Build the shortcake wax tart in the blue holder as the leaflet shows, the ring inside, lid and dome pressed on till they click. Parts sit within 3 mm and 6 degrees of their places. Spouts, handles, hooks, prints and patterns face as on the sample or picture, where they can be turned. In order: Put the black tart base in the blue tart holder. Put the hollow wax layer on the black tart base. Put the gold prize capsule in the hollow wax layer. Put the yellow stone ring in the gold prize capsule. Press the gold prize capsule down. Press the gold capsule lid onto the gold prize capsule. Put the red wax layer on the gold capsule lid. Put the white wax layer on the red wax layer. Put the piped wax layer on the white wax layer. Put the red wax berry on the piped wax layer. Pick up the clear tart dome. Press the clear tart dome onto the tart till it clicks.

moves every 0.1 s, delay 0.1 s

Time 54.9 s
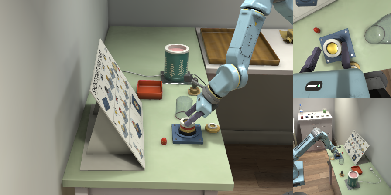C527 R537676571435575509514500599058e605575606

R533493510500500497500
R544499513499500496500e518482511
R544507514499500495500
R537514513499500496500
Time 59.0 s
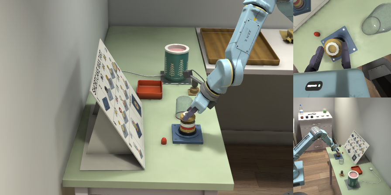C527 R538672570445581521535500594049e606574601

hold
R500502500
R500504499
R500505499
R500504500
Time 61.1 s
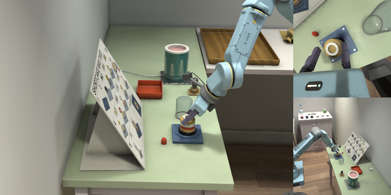C527 R538674570445581521535500594059e605575601

R501492502
R498487499500501500500
R494480495501502501500
R487479488501504502468
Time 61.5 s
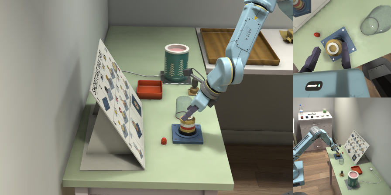C527 R537670571445580521535500594059e607573601

R476486478502508504500
R469499471503510505500
R468513470503510505500
R473522476502509504500
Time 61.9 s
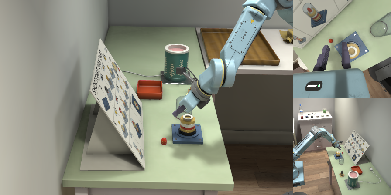C527 R527666560443576530546499589027e605577593

R482529486502506503500e483534480
R491528494
R496521498
R498512499500500501500
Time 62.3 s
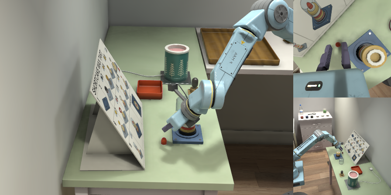C527 R520677555443574536553499585027e598592583

hold
hold
hold
R497504500
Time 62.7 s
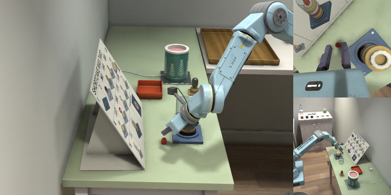C527 R520679555443573536553500585027e597594582

R494508499
R494514499
R496517499
R497515500
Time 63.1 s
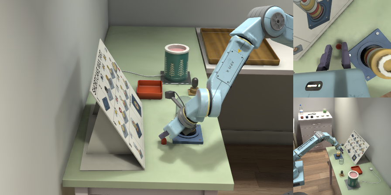C527 R518684554443573536553500585027e595597581

R499511500
R499506499
R498502497
hold
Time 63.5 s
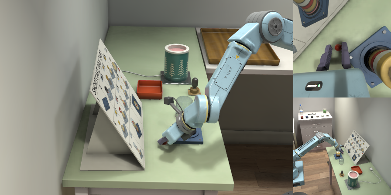C527 R517688554442573536553500585027e594601580

hold
R500500500500500500490
hold
hold
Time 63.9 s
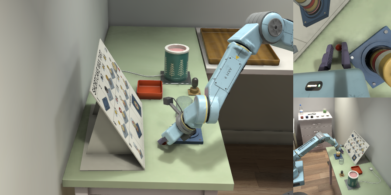C527 R517688554442573536553500585019e594601579

hold
R500499500
R500495500
R500489500
R501478501
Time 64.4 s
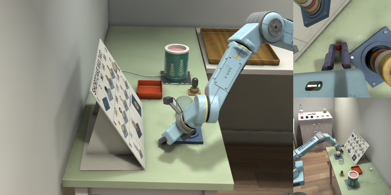C527 R517687554442573536553500585018e594601579

R502469502500499500500
R509462505500497500500e512470515
R518461510500495500500
R528469518500492500500
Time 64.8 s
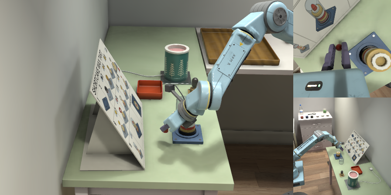C527 R519674555442573535551500586018e598592583

R534482521500489499500
R533493521500490499500
R528501518500492500500
R517507511500495500500
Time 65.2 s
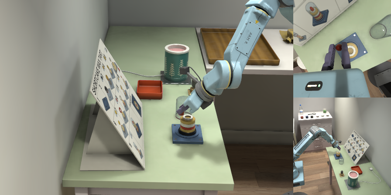C527 R532665563438573526538500592018e608574593

R507509504
R501507500
hold
hold
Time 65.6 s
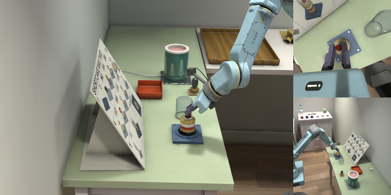C527 R536668566436573524534500594018e609572595

hold
R500501500e498501504
R500502501
R500504501
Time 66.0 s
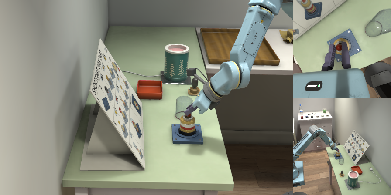C527 R536668566436574523534500594018e609573595

R500504500
R500505500
R500505501
R500505500
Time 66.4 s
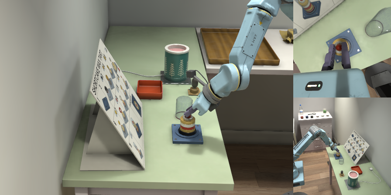C527 R536670567436573524534500594018e608574595

hold
hold
hold
R500501500500500500509
hold
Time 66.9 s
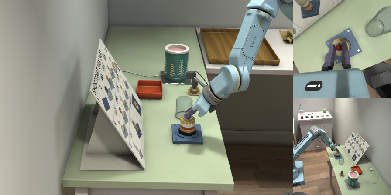C527 R536671567436573524534500594018e607574595

hold
hold
R501499501
R501497503
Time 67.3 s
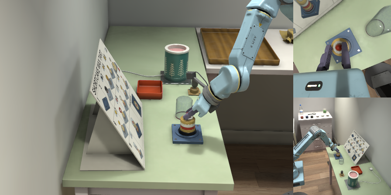C527 R536671567436573524534500594027e607574595

R501494504
R500490502
R501485505500500499500
R503478514
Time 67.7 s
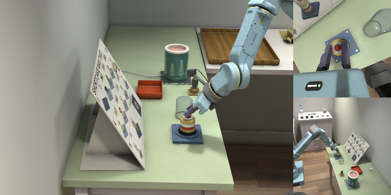C527 R537669568436573524534500594027e609572596

R505481528499500498540
R508491543498500497540
R509499551498500497540e512488533
R510500553499500496536e512489534
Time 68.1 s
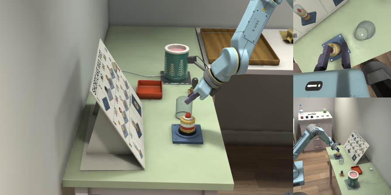C527 R538662577438575523534500594031e614565604

R509504548499500496500e509493529
R506510540499500497500
R502515527
R500515514
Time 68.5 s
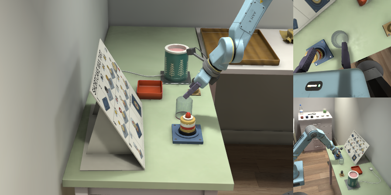C527 R542664600442579521534499594072e617563617

R499510503
R499504500
R500501500
hold
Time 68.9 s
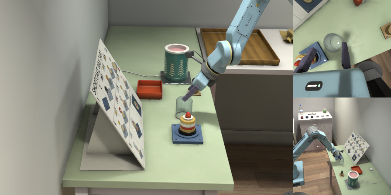C527 R541668604443579521534499594072e615565618

hold
R499503500
R497508501
R496515502
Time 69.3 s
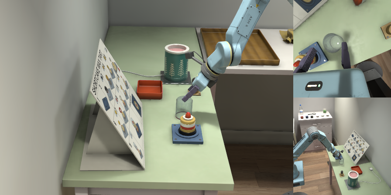C527 R541669604443579521534499594072e615565618

R495520503
R494522503
R494520502
R496515501
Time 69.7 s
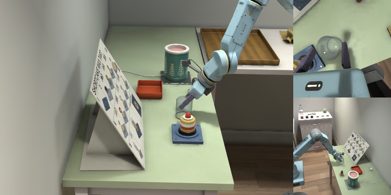C527 R539678605443579521534499594072e609571619

R497510500
R498505498
R498501495
hold
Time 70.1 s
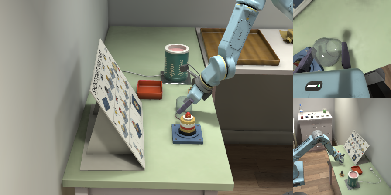C527 R538682605443579521534499594072e606574619

hold
hold
R500500500500500500482
hold
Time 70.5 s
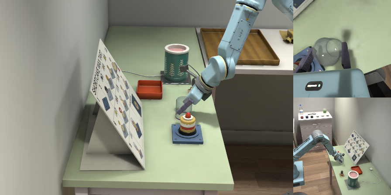C527 R537682604443579521534499594072e605575619

hold
hold
hold
hold
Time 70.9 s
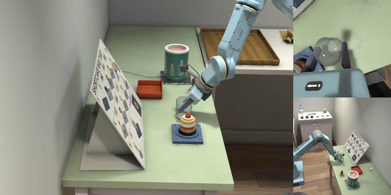C527 R537681604443579521534499594056e605575619

hold
hold
R500496500
R500489500e506493502
R500478499
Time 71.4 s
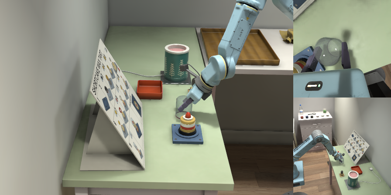C527 R537681604443579521534499594056e606574619

R499470496
R499464486500499500500
R499462477500498500500
R498469466500497500500
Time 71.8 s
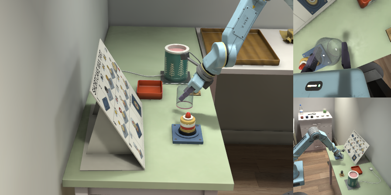C527 R537667600443579521533499594056e613567617

R498478457500496500500e505495486
R497483453500495500500
R498488456500496500500
R498500463500497500500
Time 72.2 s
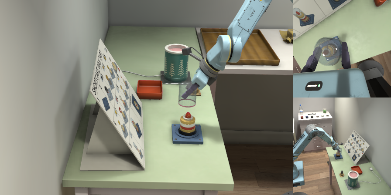C527 R537657581441579517527499596056e616563610

R499512473500497500500
R499516487
R500513496
hold
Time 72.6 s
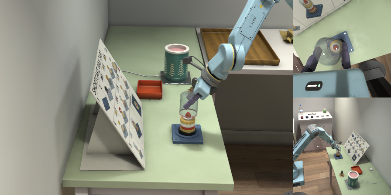C527 R537661572441579515524499597056e613566604

R500502500
hold
hold
hold
R500502501
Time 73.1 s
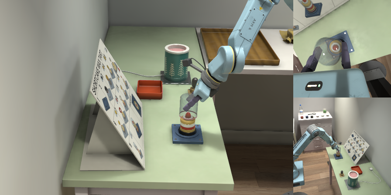C527 R537662572441579515524499597056e612567603

R500505501
R500506500
R500506500
R500505500
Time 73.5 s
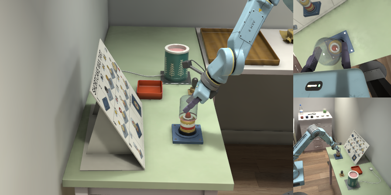C527 R537664572441579515524499597056e612568603

R500505500500500500497
R501506500
R501506500
R500506500500500500505
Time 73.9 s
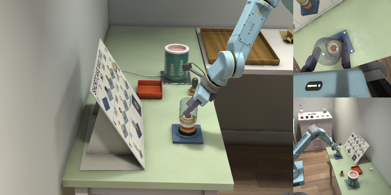C527 R537666572441579515524499597058e611569602

R500506500e496504502
R500506500
R500505500
R500505500
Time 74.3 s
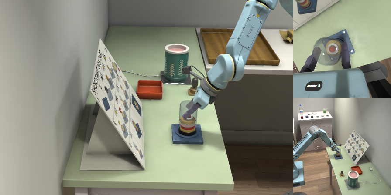C527 R537669572441579515524499597058e609571603

R500505500
R500506500
R500506500
R500505500
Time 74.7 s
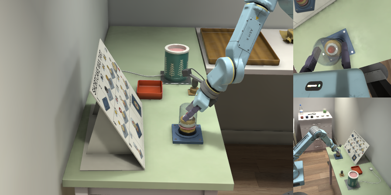C527 R537672572441579515524499597058e608572602

R500505500
hold
R500501500
R500500500
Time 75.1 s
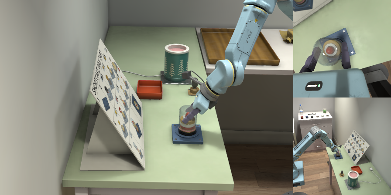C527 R537673572441579515524499597058e607573602

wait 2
R500501500
R500503500
R500505500
R500506500
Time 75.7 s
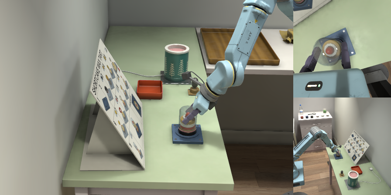C527 R537674572441579515524499597058e607573601

R500506500
R500507501
R500506500
R500509500
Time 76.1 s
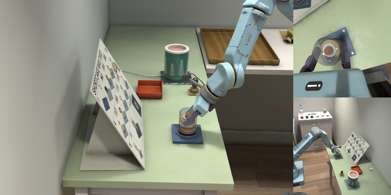C527 R537676572440579515524500597058e606574601

hold
hold
R500511500
R500514500
R500516500
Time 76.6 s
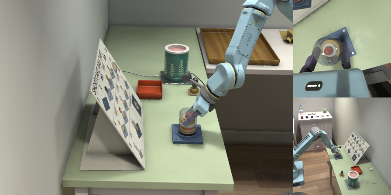C527 R537676572440579514524501597058e606575601

R500517501
hold
R500517501
hold
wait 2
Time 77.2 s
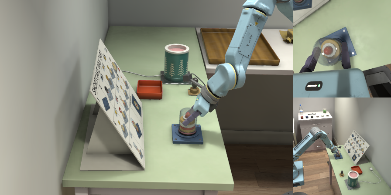C527 R537676572439578513524502597058e606575601

R500518501
R500519501
R500520501
R500521500
R500521500
R500522501
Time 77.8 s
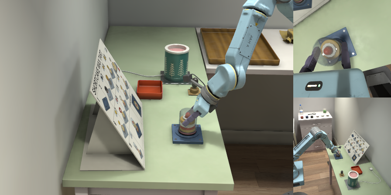C527 R537676572438578514524502597059e605575601

hold
R500523501
hold
R499501500500500500500
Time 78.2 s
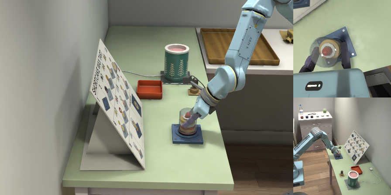C527 R537678572439578514524501597059e605576601

R499500500501500499500
R499501500501500498500
hold
hold
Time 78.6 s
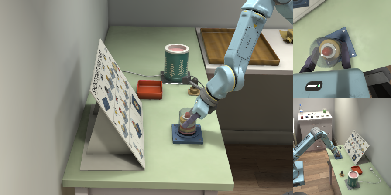C527 R537678572440578515524500597058e605576600

hold
R501501500500500499500
hold
R501501500501500499514
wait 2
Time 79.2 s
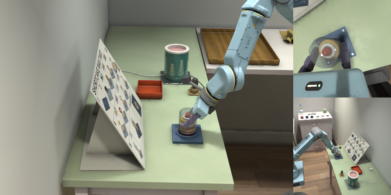C527 R537678572440579515524499597066e605576600

hold
hold
R501497502
R504492504
R508482502
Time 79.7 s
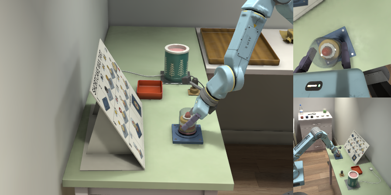C527 R537678572440579515524499597072e605575600

R511473498
R513466496
R514463496
R514466496e524479505
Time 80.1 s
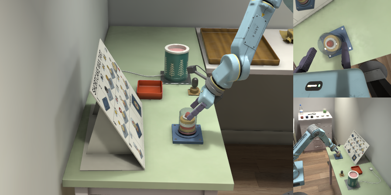C527 R541667572440579515524499597072e613567601

R512469497
R509478498
R506487498
R502495500
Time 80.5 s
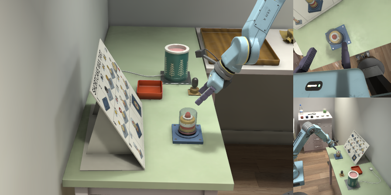C527 R547653571440579515524500597072e623559603

hold
R500500500
hold
hold
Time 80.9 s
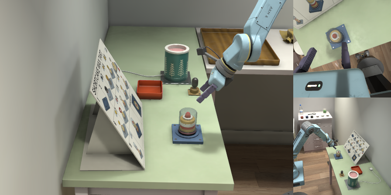C527 R547652571440579515524499597072e624558603

hold
hold
hold
hold
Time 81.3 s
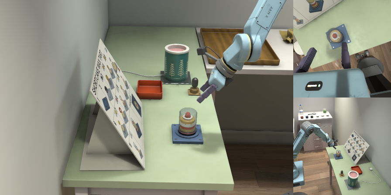C527 R547652571440579515524499597072e624558603

hold
hold
hold
hold
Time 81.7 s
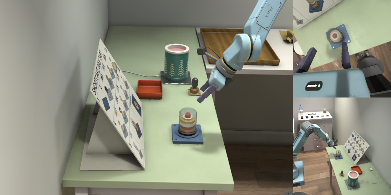C527 R547652571440579515524499597072e624558603

done
